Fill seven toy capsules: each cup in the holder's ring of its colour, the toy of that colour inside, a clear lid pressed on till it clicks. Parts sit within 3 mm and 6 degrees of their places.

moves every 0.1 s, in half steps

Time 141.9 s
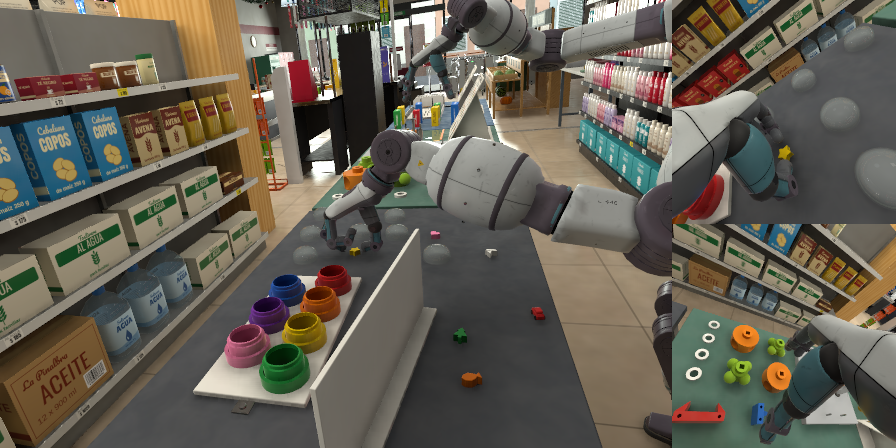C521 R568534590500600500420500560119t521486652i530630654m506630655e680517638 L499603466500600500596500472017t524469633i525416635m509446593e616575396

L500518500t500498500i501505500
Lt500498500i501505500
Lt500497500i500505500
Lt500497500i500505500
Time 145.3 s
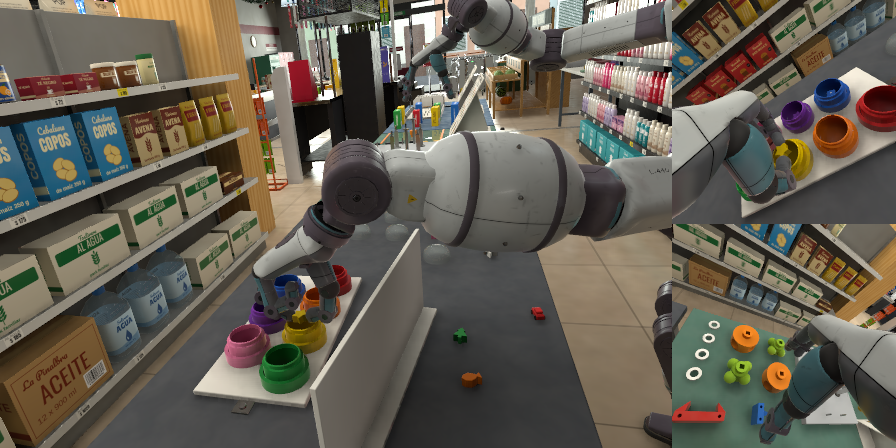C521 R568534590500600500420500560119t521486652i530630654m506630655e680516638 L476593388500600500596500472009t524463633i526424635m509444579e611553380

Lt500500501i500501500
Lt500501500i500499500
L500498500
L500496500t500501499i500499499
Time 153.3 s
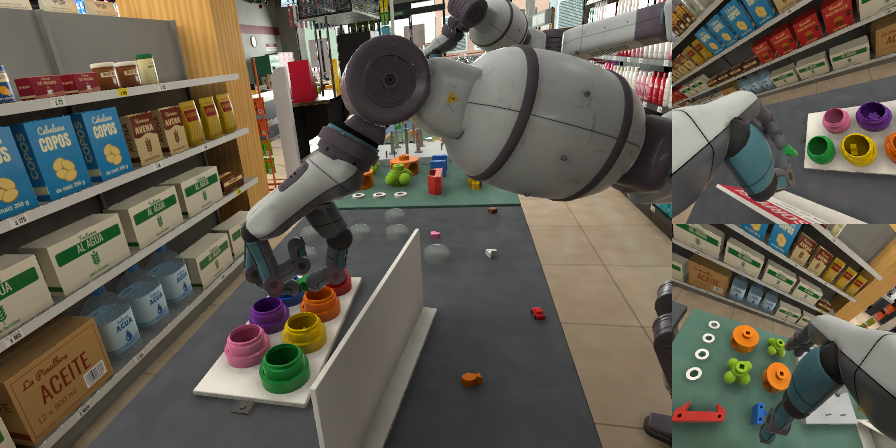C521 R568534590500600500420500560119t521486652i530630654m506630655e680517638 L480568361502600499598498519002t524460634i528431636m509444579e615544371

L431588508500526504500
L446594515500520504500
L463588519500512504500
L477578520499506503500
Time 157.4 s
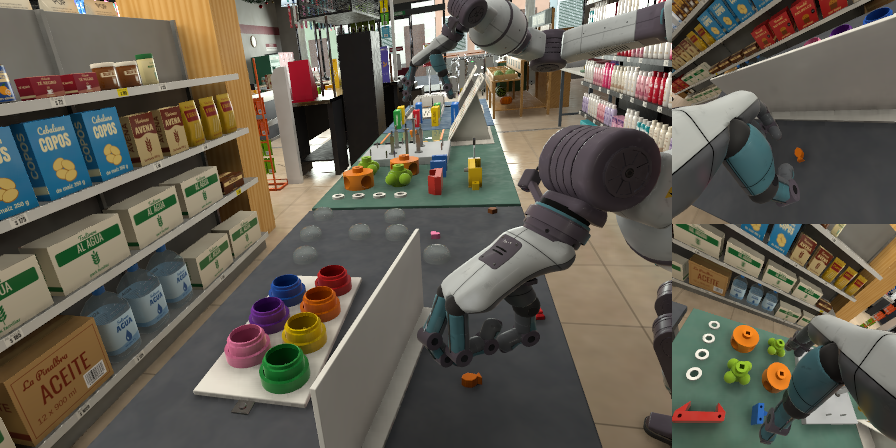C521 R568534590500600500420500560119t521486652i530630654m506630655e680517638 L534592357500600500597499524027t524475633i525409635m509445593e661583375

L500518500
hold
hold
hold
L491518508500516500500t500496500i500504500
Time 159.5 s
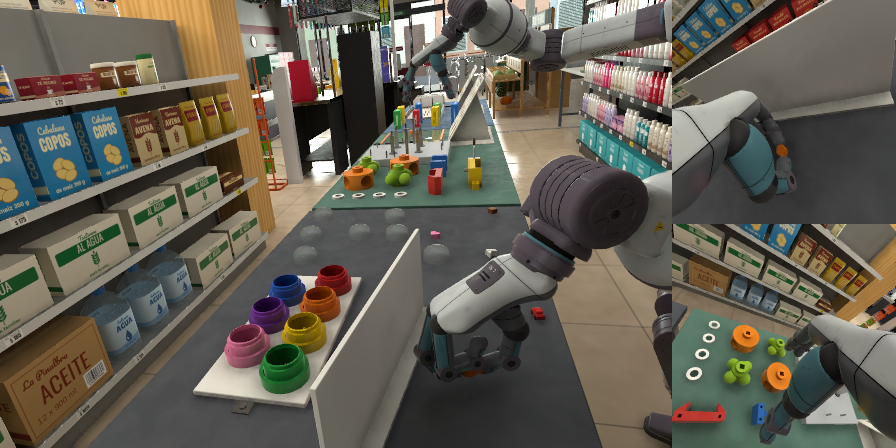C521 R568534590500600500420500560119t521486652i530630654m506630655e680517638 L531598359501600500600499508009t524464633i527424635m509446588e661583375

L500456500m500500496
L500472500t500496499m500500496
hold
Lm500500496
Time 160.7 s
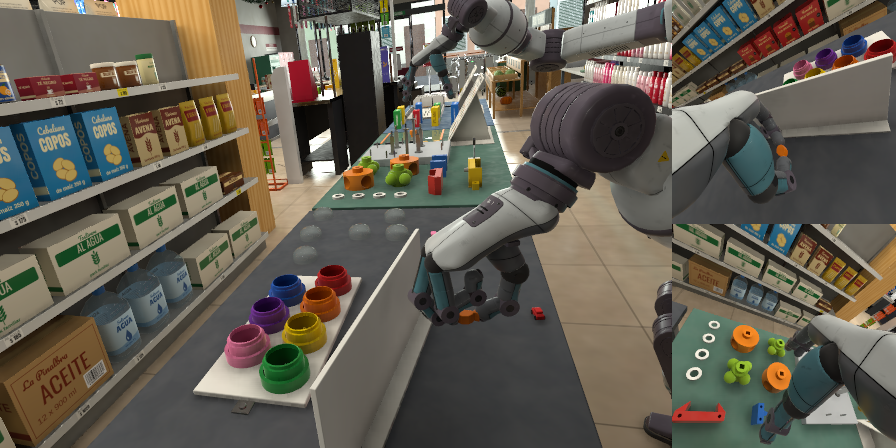C521 R568534590500600500420500560119t521486652i530630654m506630655e680517638 L530578360500600499600500509010t524464633i527424635m509444578e655576370

L466394533
L454404545
L439426558
L427450570
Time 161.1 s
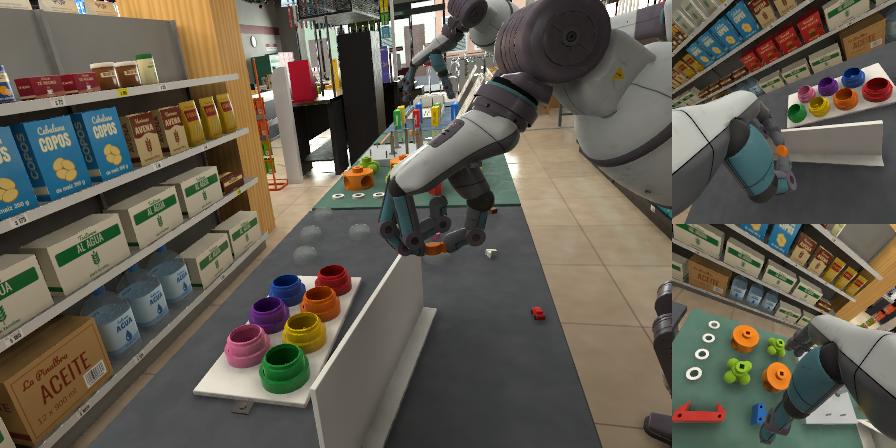C521 R568534590500600500420500560119t521486652i530630654m506630655e680517638 L521559369500600499600500508010t524464633i527424635m509444578e642565367

L421476578500502500500
L417496580
L418516582501502502500
L419528579
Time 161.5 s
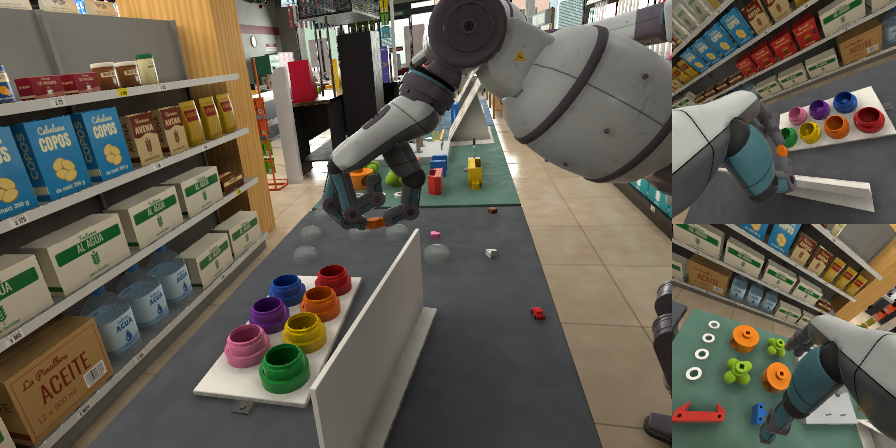C521 R568534590500600500420500560119t521486652i530630654m506630655e680517638 L505557385501600499600499508010t524464633i527424635m509444578e628556368

L422540577
L425550574
L431568568502502503500
L440582560
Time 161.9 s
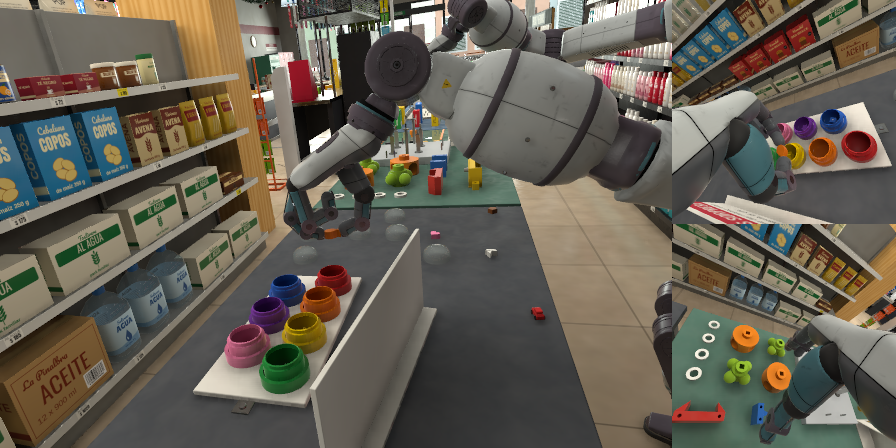C521 R568534590500600500420500560119t521486652i530630654m506630655e680517638 L490566400502600499600499507010t524464633i527424635m509444578e618551372

L454594548
L467596535
L480590521
L490576510
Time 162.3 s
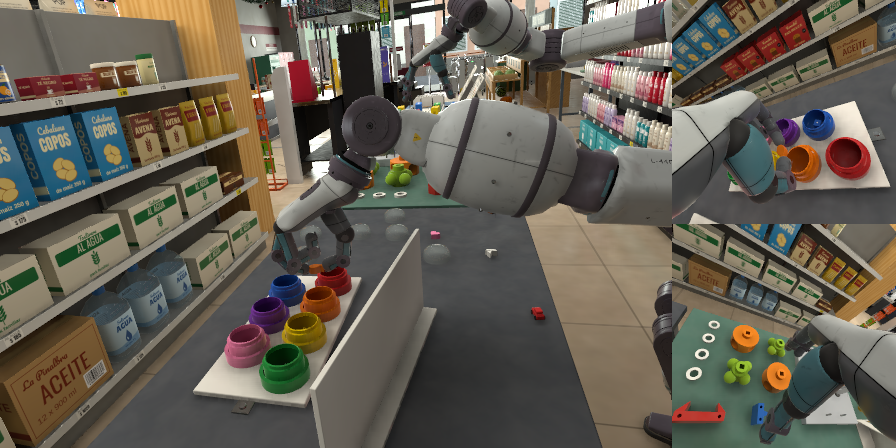C521 R568534590500600500420500560119t521486652i530630654m506630655e680517638 L482584407501600499600499507010t524464633i527424635m509444578e615556378

L498556504
L499538503
L501518502
hold
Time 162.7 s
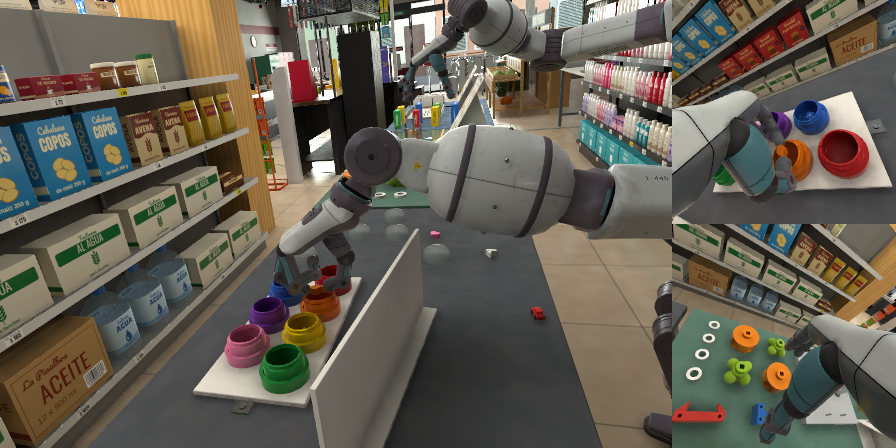C521 R568534590500600500420500560119t521486652i530630654m506630655e680517638 L482593408500600500600500507010t524464633i527424635m509444578e616559380

hold
hold
Lt500498499i500503499
Lt499500500i500501500
L500498500t500501500i500499500
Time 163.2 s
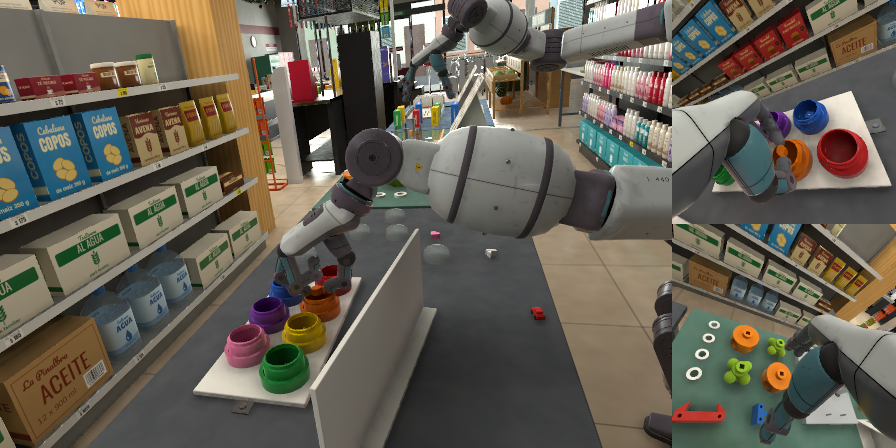C521 R568534590500600500420500560119t521486652i530630654m506630655e680517638 L482593408500600500600500507010t524464633i526423635m509444578e617560380

Lt500501500
L500498500t500501500i500499500
L500494500t500502500i500499500
L498486501t500506501i499495499m500500501
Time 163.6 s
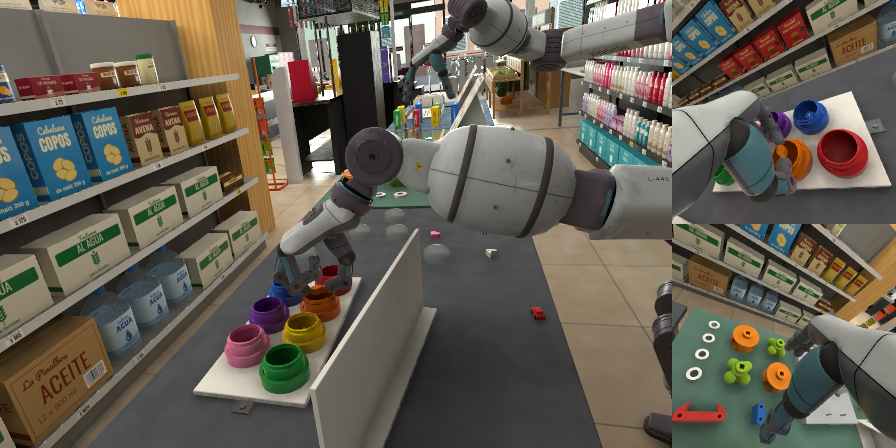C521 R568534590500600500420500560119t521486652i530630654m506630655e680517638 L482592408500600500600500507013t524466633i526422636m509444578e617559380

L501476502t501509501i499489499m500501506
L507466508t501509501i499489500m500500507
L517458518499498498500t500504499m500500507
L537458536499492498500t500500499m500500507
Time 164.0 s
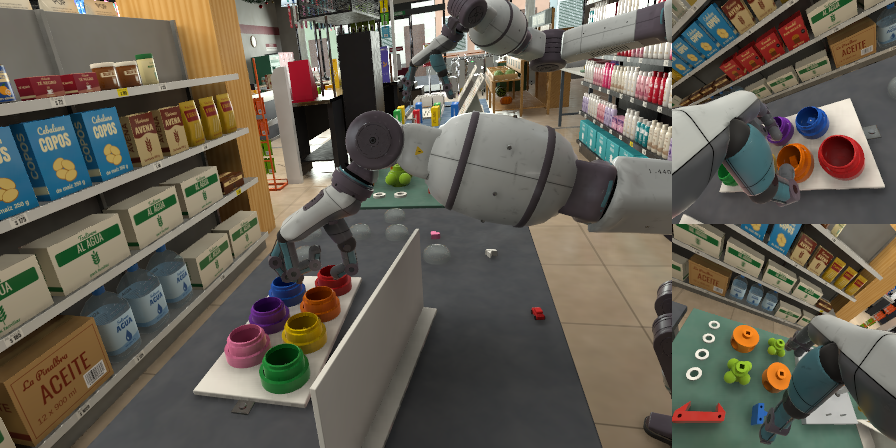C521 R568534590500600500420500560119t521486652i530630654m506630655e680517638 L483586409500600499600500507028t524476634i525410635m509444585e616558379

L555462556500488500500m500501506
L571476570500488500500m500501505
L576484576501486497500
L580492578501486497500m500500502
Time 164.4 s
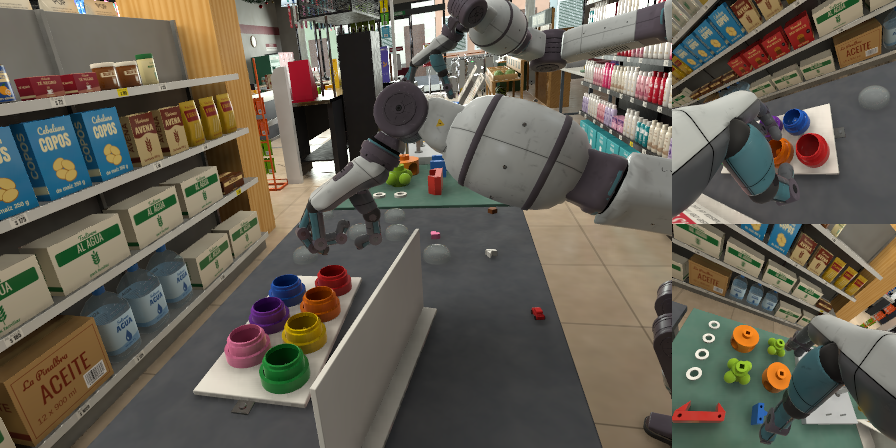C521 R568534590500600500420500560119t521486652i530630654m506630655e680517638 L496580422500600500599500516026t524474633i525410635m509445592e621562378

L579496581501486497500
L579502581501486497500
L579504581499484498500
L581508580499484498500
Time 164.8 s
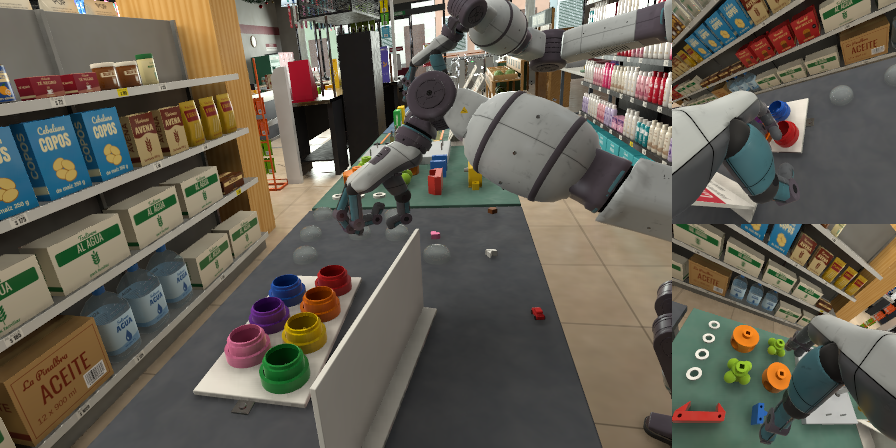C521 R568534590500600500420500560119t521486652i530630654m506630655e680517638 L512580438499600500597501526026t524474633i525410635m509445593e624568381

L579508581501486497500
L579510581500486496500e499524526
L579512581500486496500e495522531
L579516581499486498500e495528535
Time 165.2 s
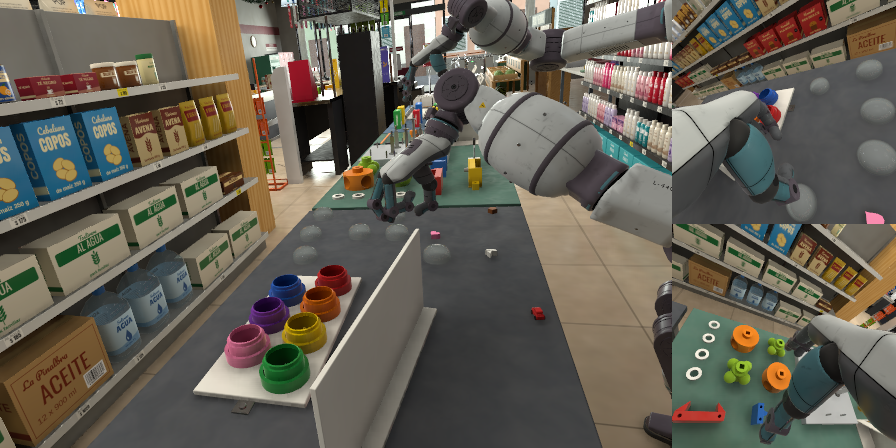C521 R568534590500600500420500560119t521486652i530630654m506630655e680516638 L529581454500600500593500536026t524474633i525410635m509445593e625574386

L578522579499486498500e496536541
L574528575501486497500e497536546
L565530569501488497500
L553538555501490497500
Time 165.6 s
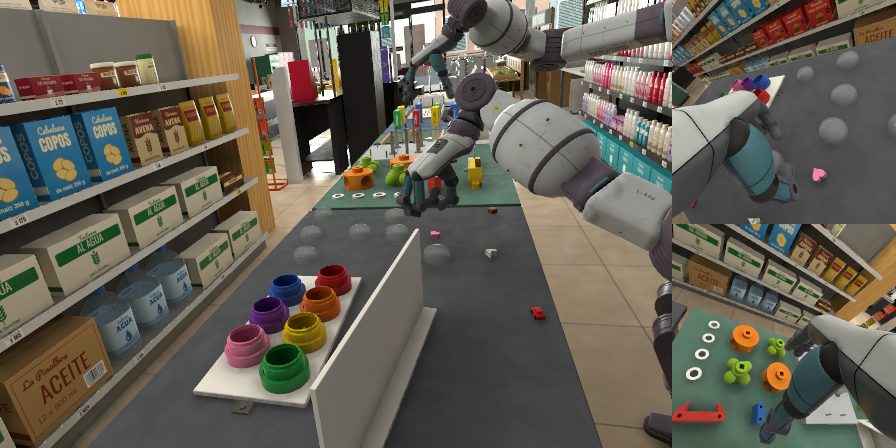C521 R568534590500600500420500560119t521486652i530630654m506630655e680516638 L544586469500600500589500545026t524474633i525410635m509445593e625581394

L537538541499494498500
L522534522499496498500
L510526510
L504518502
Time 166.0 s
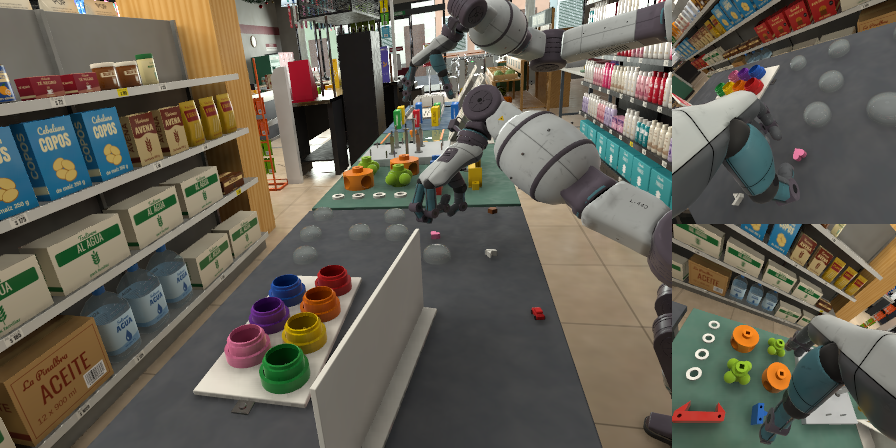C521 R568534590500600500420500560119t521486652i530630654m506630655e680517638 L549593474500600499588500548026t524474633i525410635m509445593e627585398

hold
hold
hold
L489518504t500496500i500504500
L481536507t500495500i500505500
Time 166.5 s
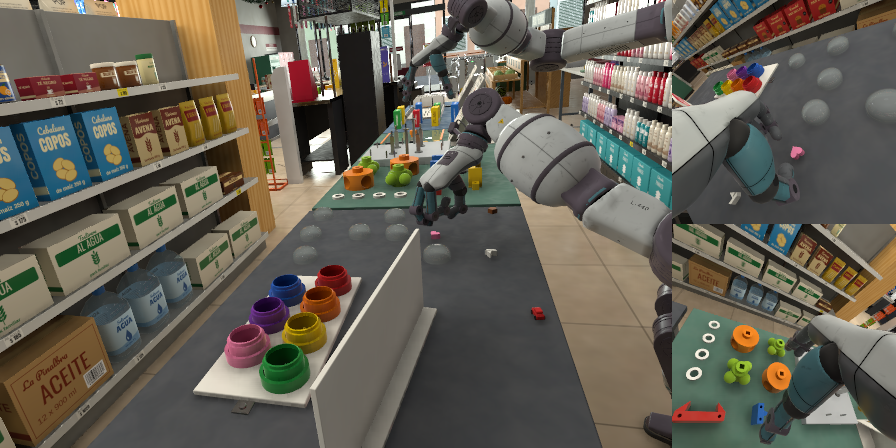C521 R568534590500600500420500560119t521486652i530630654m506630655e680517638 L549595475500600499588500548025t524474633i525410635m509445593e628586398

L481546507i501505500
L488542503t500497500i501505500
L496530500i501505500
L500518500t499498500i500505500e508500493
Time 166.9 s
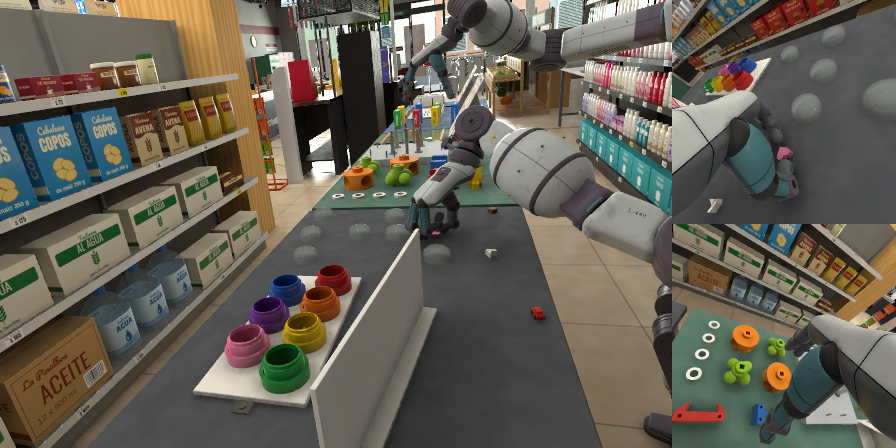C521 R568534590500600500420500560119t521486652i530630654m506630655e680517638 L546603475501600499588499548017t525469633i526417635m509445593e630588399

Lt499498500i500505500
Lt500497500i501505500
Lt500496500i500505500
Lt500496500i500505500
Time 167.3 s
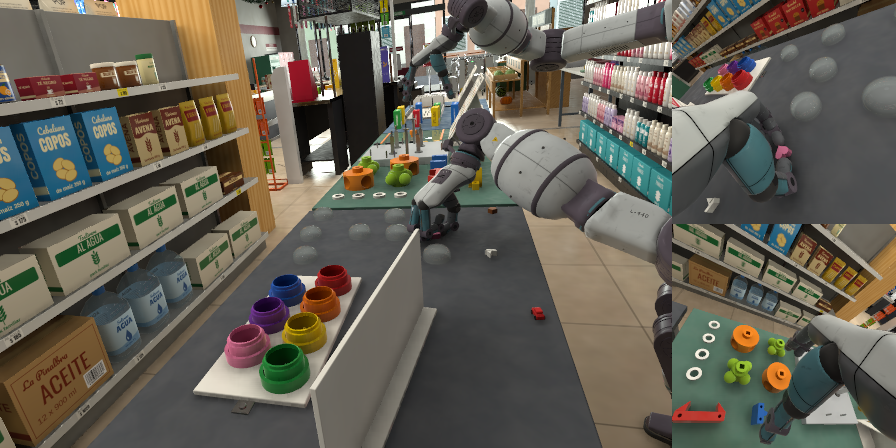C521 R568534590500600500420500560119t521486652i530630654m506630655e680517638 L546604475500600500588500548011t524465634i527423635m509445593e630587398

Lt500496499i500505500
Lt500501499i500500501
L500494500t500500499i500501499m500500499
L500486500t501497498i501503498m500500496
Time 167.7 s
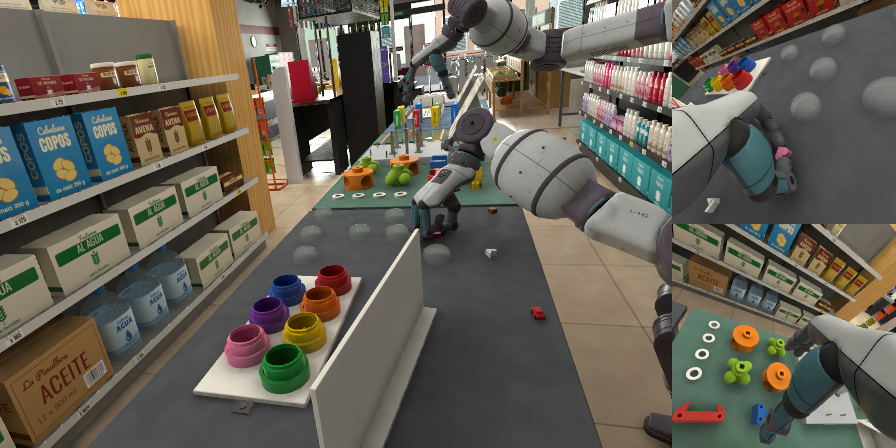C521 R568534590500600500420500560119t521486652i530630654m506630655e680517638 L546603475501600500588500548009t524465633i527425636m509445593e630587398

L494470494t501495498i501505497
L485456486502502499500t500497499i500502499m500500496
L467448466502506499500t500499500i500502500m500500496
L448448447500508500500m500500496e478462466
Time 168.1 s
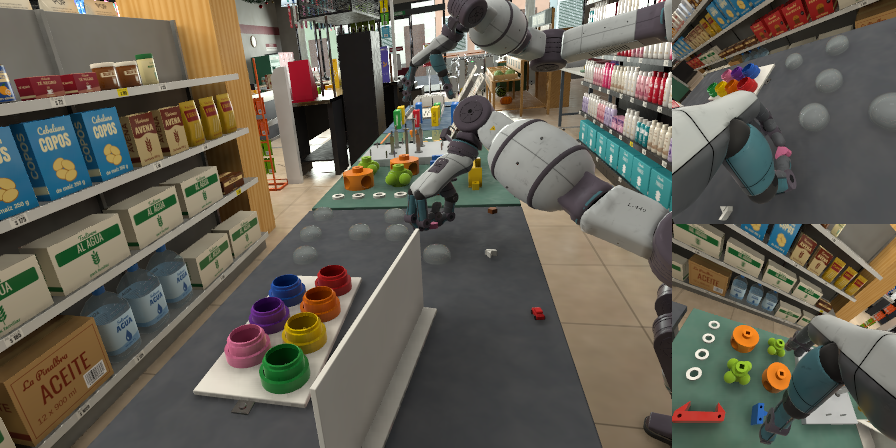C521 R568534590500600500420500560119t521486652i530630654m506630655e680516638 L543596473501600500589499546007t524463632i527426635m509445588e627584397

L433456432500508500500t500498500m500500496e482456457
L425466423500510500500
L422476421500510500500
L422480418500510500500i501503498m500500499
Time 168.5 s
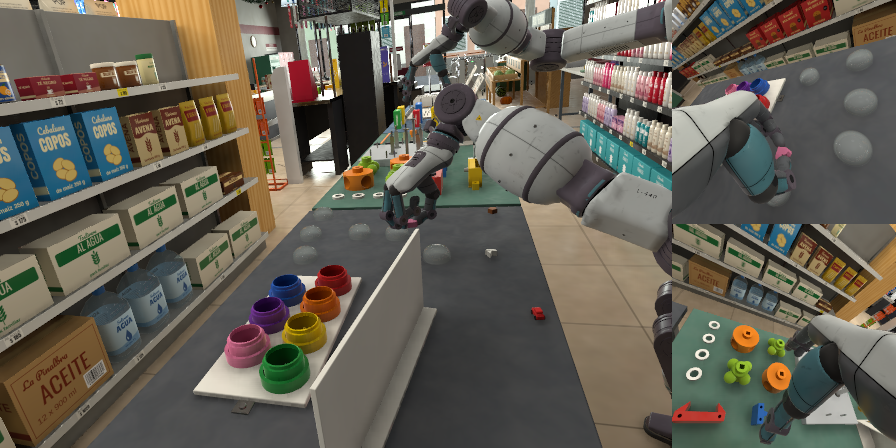C521 R568534590500600500420500560119t521486652i530630654m506630655e680517638 L528588458502600500592499540007t524463633i527426635m509445584e624576389

L422484418501510502500t500497499i501504498m500500498
L420486417499512503500m500500497e496464465
L420488417499512503500t500496498i500504498m500499497e492464470
L420488417499512503500i500505498m500499497e488464475
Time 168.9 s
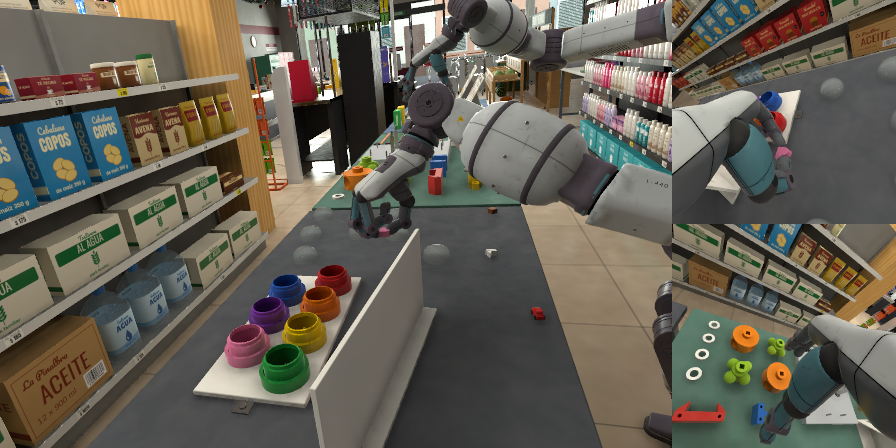C521 R568534590500600500420500560119t521486652i530630654m506630655e680517638 L512585441502600499595499533007t524463633i527426635m509445581e622568383

L421490419501510502500t501495499i501505498e487468482
L421488419501510502500t501495499i501506498
L420488417501510502500
L420490417499512503500
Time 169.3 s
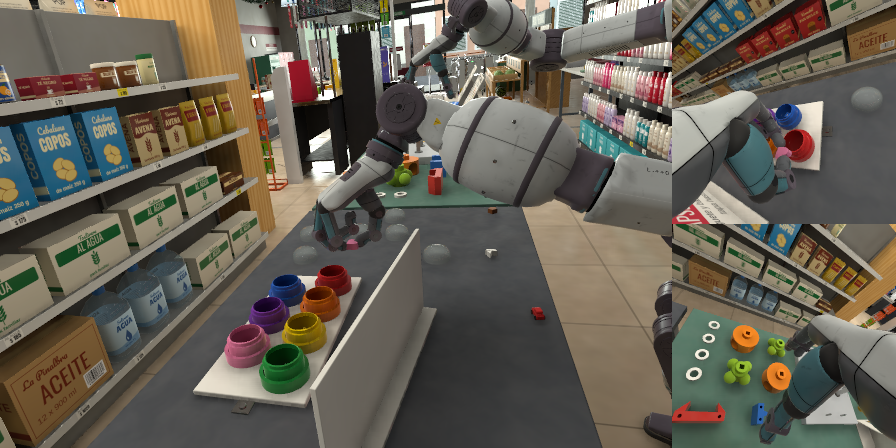C521 R568534590500600500420500560119t521486652i530630654m506630655e680517638 L496583425502600500597498525007t524463633i527427635m509444579e618561380

L420494417499512503500
L420494417499510503500
L420498417499510503500
L421500419499510503500
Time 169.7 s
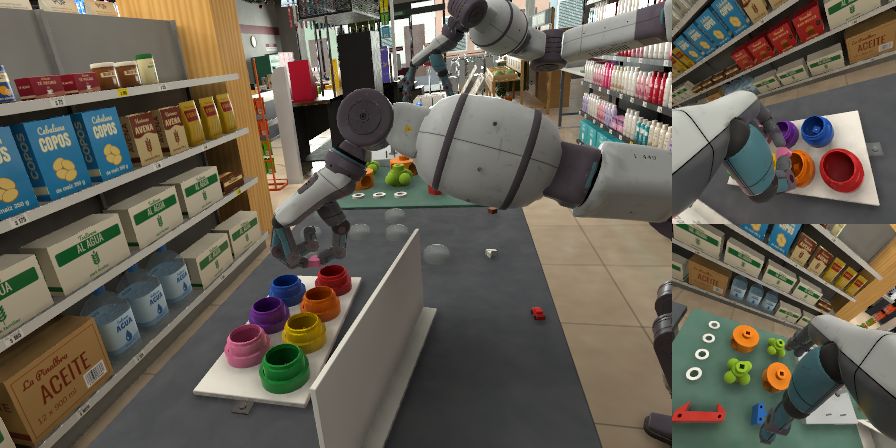C521 R568534590500600500420500560119t521486652i530630654m506630655e680517638 L479581408502600500598498518007t524463633i527427635m509444579e611553380

L421506419499510503500
L421510419499510503500
L424520424499510503500
L430528432499510503500e449464539
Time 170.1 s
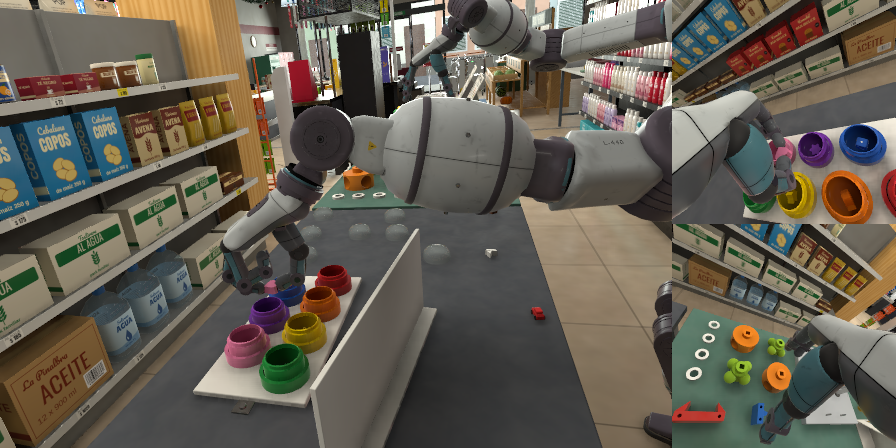C521 R568534590500600500420500560119t521486652i530630654m506630655e680517638 L464583392502600500599498510007t524463633i527427635m509444579e601545386

L447538448499508503500e458472536
L465542463
L481542483498502504500
L492534493
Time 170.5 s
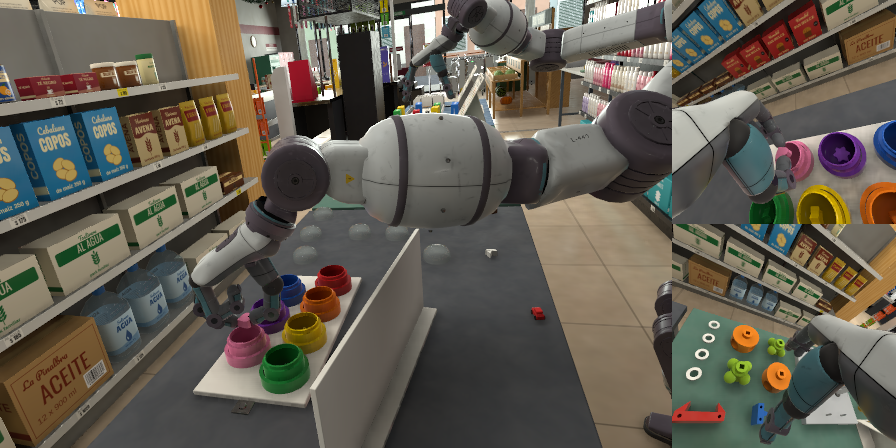C521 R568534590500600500420500560119t521486652i530630654m506630655e680517638 L455590384501600500600499506007t524463633i527427635m509444579e594541393

L499520498
hold
hold
hold
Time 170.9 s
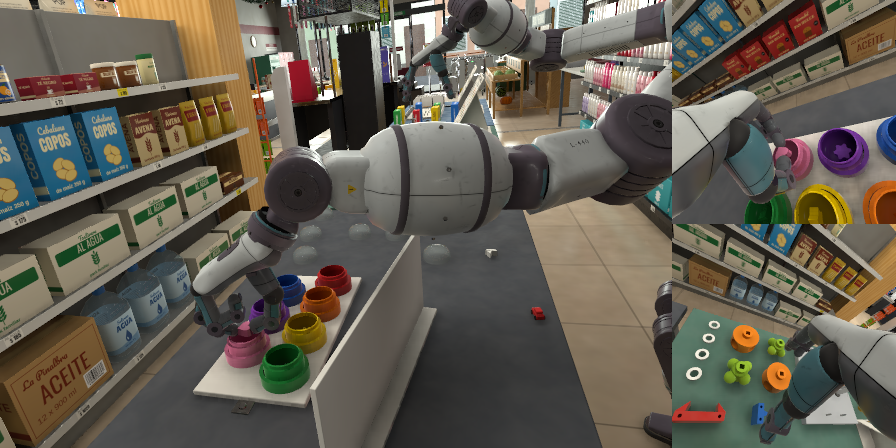C521 R568534590500600500420500560119t521486652i530630654m506630655e680517638 L455593384500600499600500506007t524463633i527427635m509444579e594543393

Lt500497499i500503498
L498500501t499500500i500501500
Lt500501500i500499500
hold
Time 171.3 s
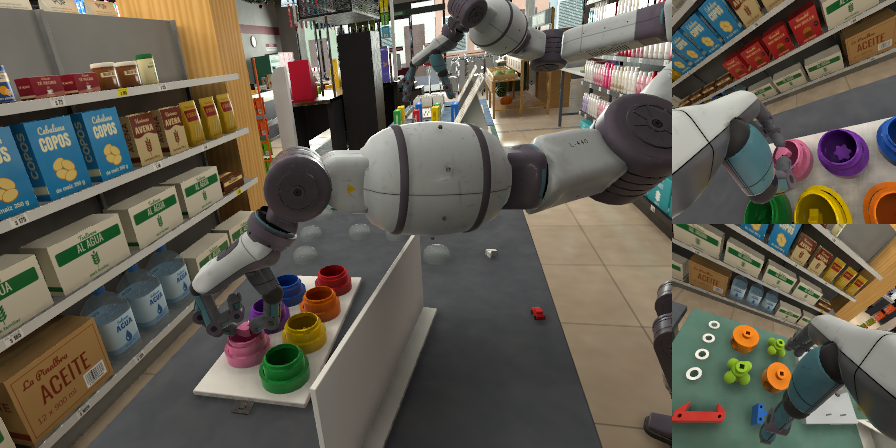C521 R568534590500600500420500560119t521486652i530630654m506630655e680517638 L455592384500600499600500506009t524464633i527426636m509444579e594542393

L500498500t500501500i500499500
L500494500t500502500i500499500
L500484500t500506501i499494500m500500501
L500476500t500508500i498489499m500501506
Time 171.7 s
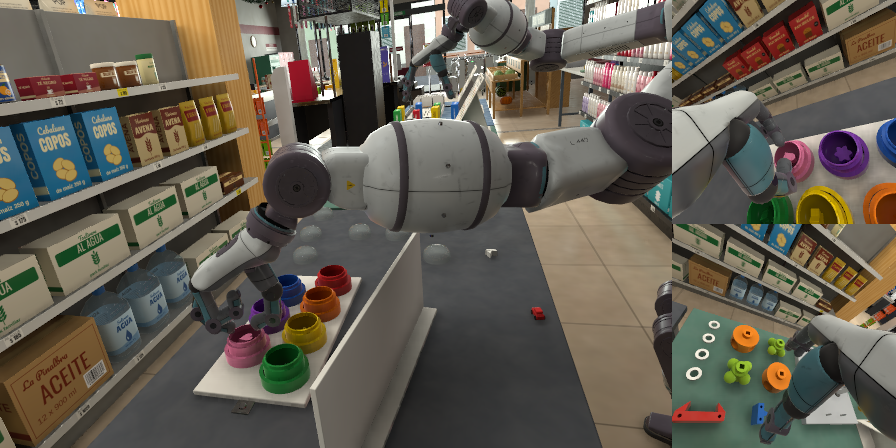C521 R568534590500600500420500560119t521486652i530630654m506630655e680517638 L455590384500600499600500506015t524468634i526422636m509444580e594542393

L503460501t500505500i499490499m500502509
L507444500t500501499m500502509
L518422499502502499500t500498500i500499500m500500507
L532408500m500499505
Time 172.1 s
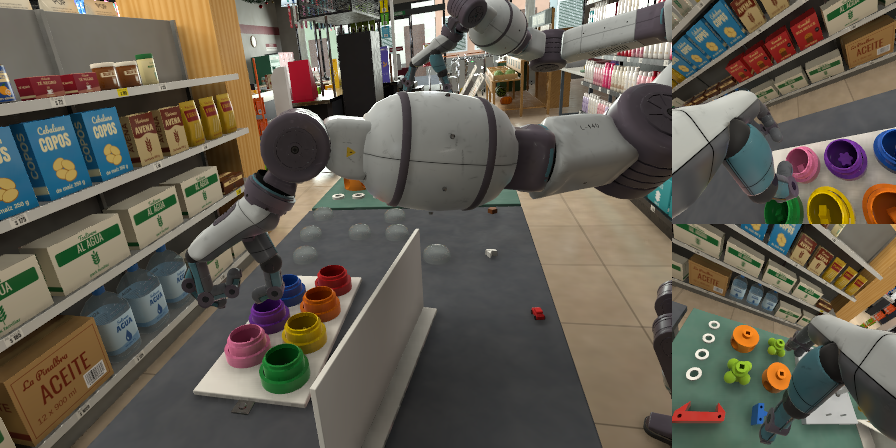C521 R568534590500600500420500560119t521486652i530630654m506630655e680517638 L457578384500600500600500506020t524470633i525414635m509446590e595539390

L555408503502504499500e536502454
L571418503500504500500t500499500e546524460
L580438502502506499500e550530459
L579454501501506497500e550524459
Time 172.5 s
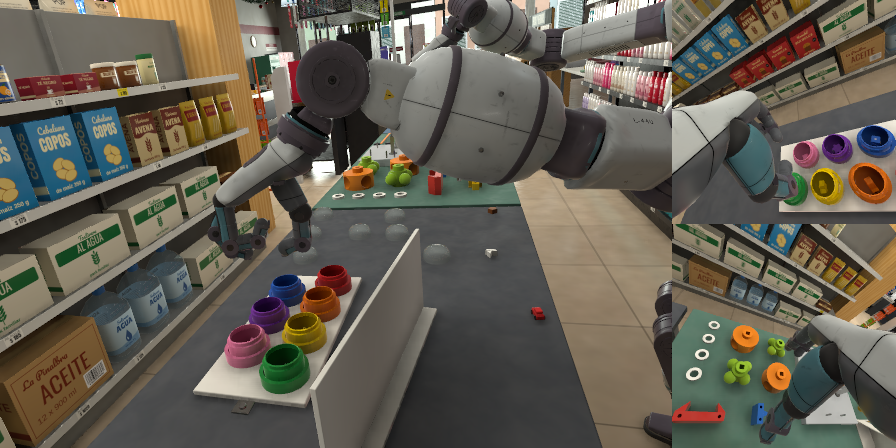C521 R568534590500600500420500560119t521486652i530630654m506630655e680516638 L471562385499600500600501502019t524469633i525415635m509445592e604542380

L583470503500506496500e551528464
L594474506501506497500
L610476506501508497500
L620486504502508496500
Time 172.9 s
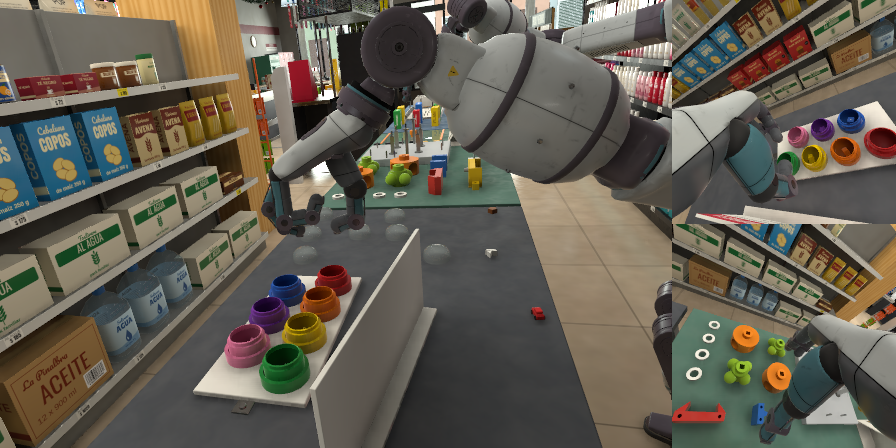C521 R568534590500600500420500560119t521486652i530630654m506630655e680517638 L491557386499600499600501498019t524469633i525415635m509445592e617551374

L622490503502508496500
L622500503500508496500
L622506503500508496500
L620512504501510495500
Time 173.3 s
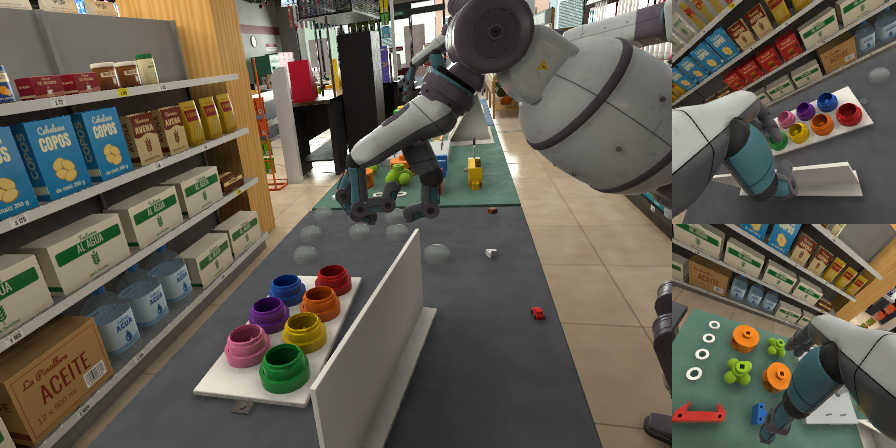C521 R568534590500600500420500560119t521486652i530630654m506630655e680517638 L515557386499600499600501492019t524469633i525415635m509445592e632565372

L620514504501510495500
L620520504500508496500
L620528504501508497500
L616538505502508496500
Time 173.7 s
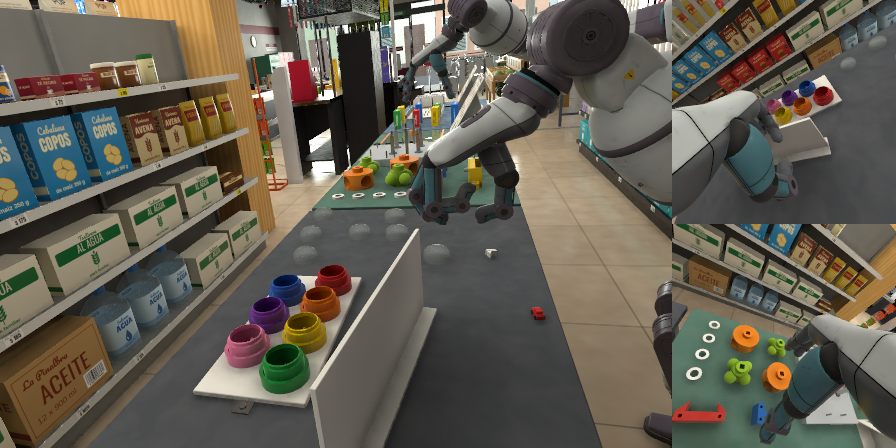C521 R568534590500600500420500560119t521486652i530630654m506630655e680517638 L539561387499600499599501486019t524469633i525415635m509445592e649577374

L611548505501508495500
L604562504500508496500
L594576503501506497500
L578590503501506497500
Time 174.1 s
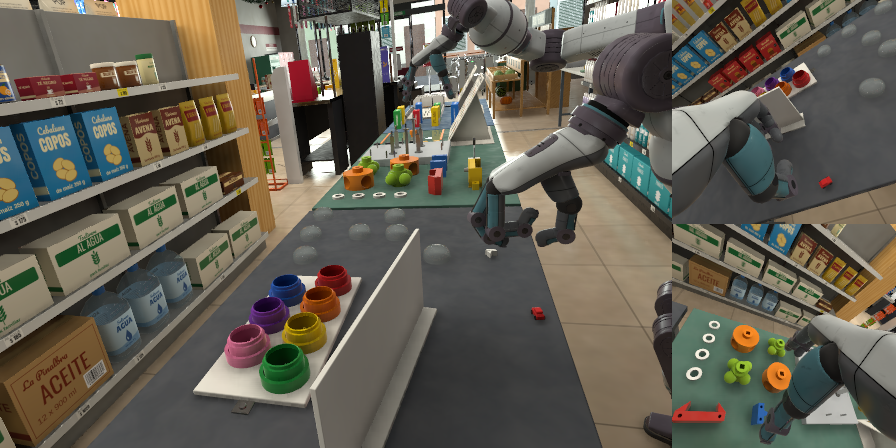C521 R568534590500600500420500560119t521486652i530630654m506630655e680517638 L560573388499600499598501482019t524469633i525415635m509445592e669588378

L559594503
L538590501
L519576501
L507556500
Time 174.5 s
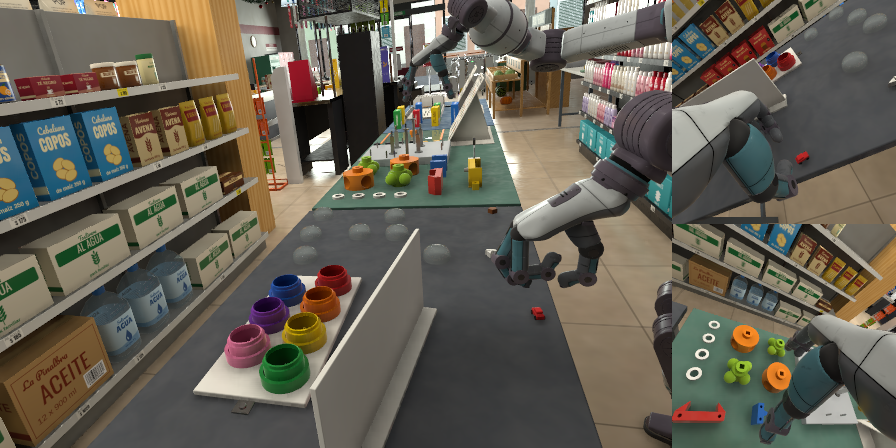C521 R568534590500600500420500560119t521486652i530630654m506630655e680517638 L567590388500600500598500481019t524469633i525415635m509445592e685595385

L503536501e515512519
L502518499500502500500
hold
hold
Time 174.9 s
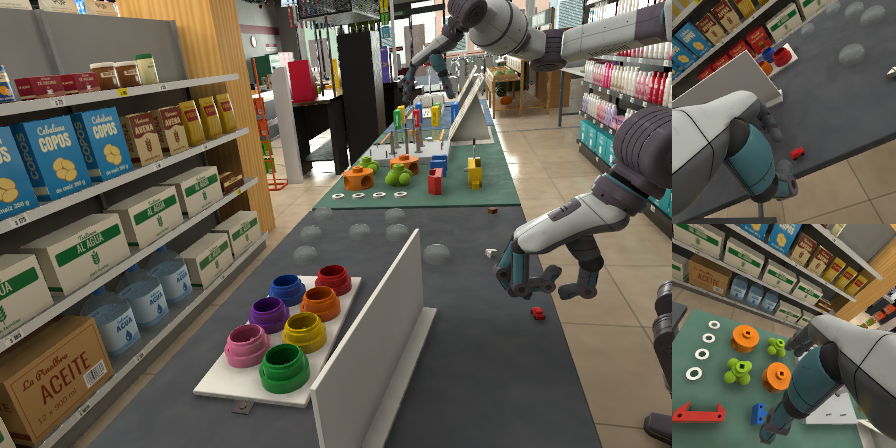C521 R568534590500600500420500560119t521486652i530630654m506630655e680517638 L567594388501600500598499480019t524469633i525415635m509445592e687597387

hold
L493518508t500499500i500501500
L488536516t500495500i500505500
L490546515
L494540510501500502500i501505500
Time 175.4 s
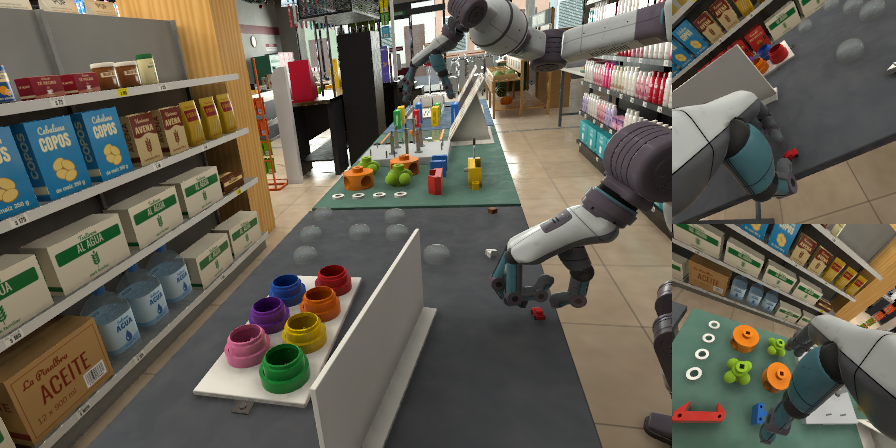C521 R568534590500600500420500560119t521486652i530630654m506630655e680517638 L565599390501600500598499480014t524466634i526418635m509445592e688598390

L499530505i501505500
L498518501t500499500
L499506498t500498500i500505501
Lt500497500i500505501
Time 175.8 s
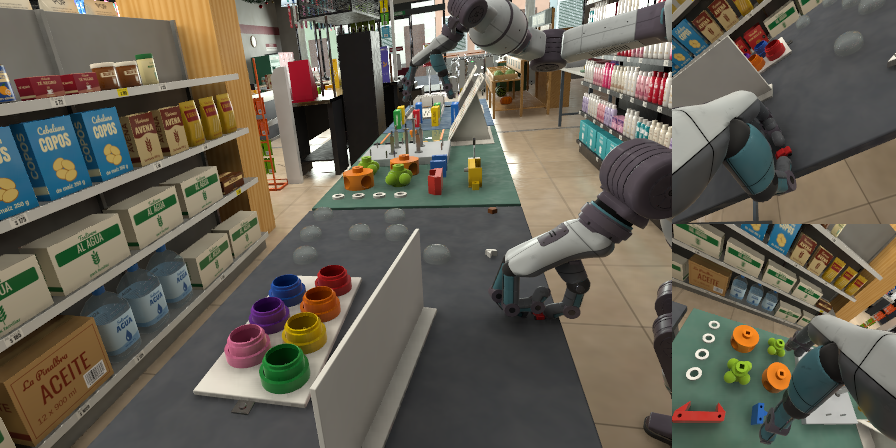C521 R568534590500600500420500560119t521486652i530630654m506630655e680516638 L565604391500600500598500480009t524463634i527424635m509445592e690599391

Lt500497500
Lt500496500i501505500
Lt500496500i501505500
Lt500499500i500502500
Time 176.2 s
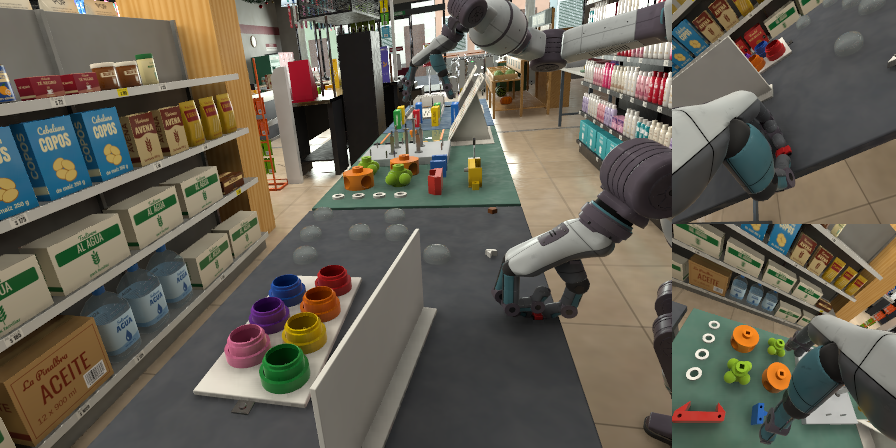C521 R568534590500600500420500560119t521486652i530630654m506630655e680517638 L565603391500600500598500480003t524460634i527429636m509445592e690599391

L500496500t500499499i500501499
L500488500t501497498i501503498m500501497
L500468500t501495497i501505497m500501496
L499450503e476492486
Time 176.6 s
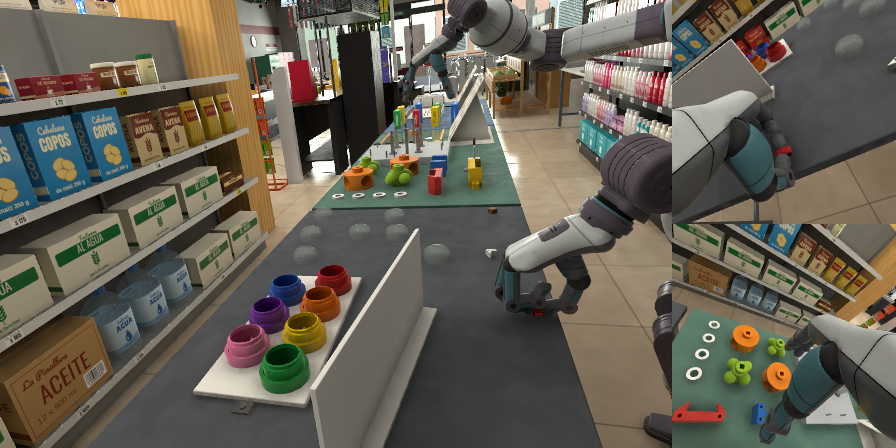C521 R568534590500600500420500560119t521486652i530630654m506630655e680517638 L565601391500600500598500480002t524460633i528430635m509446590e689599390

L496428505t501494498i501506498m500500496e462486478
L492412509m500500496e451478471
L486398515m500500496e435470464
L477396525m500500496
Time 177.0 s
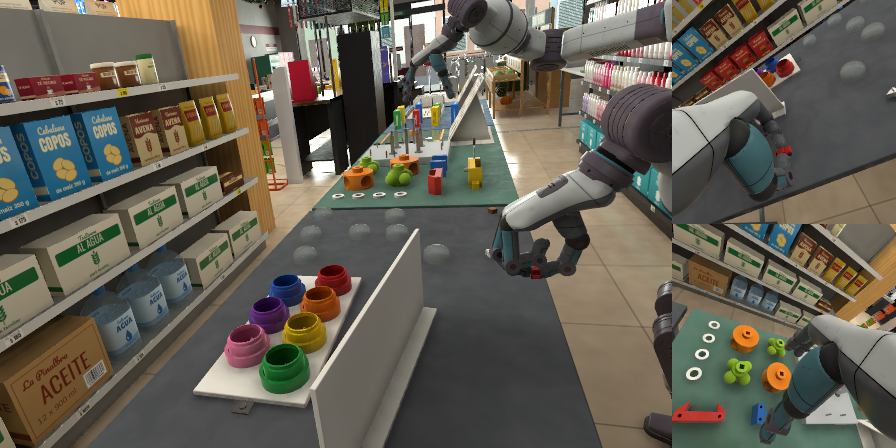C521 R568534590500600500420500560119t521486652i530630654m506630655e680516638 L563584393500600500598500480001t524459633i528430636m509446585e680595385

L465402536
L452412549m500500496
L437434559
L426454564
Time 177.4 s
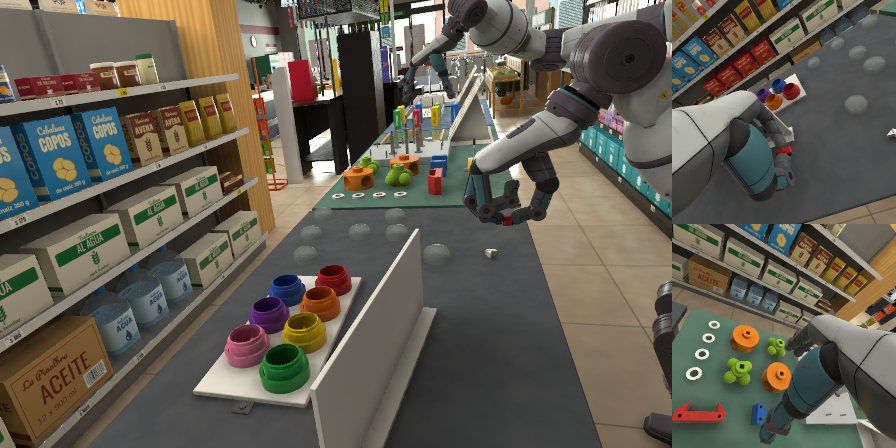C521 R568534590500600500420500560119t521486652i530630654m506630655e680517638 L554566402500600500598500480001t524459633i528430636m509446581e661587379

L415478565m500499498
L409494562e419474508
L404512558
L403522552
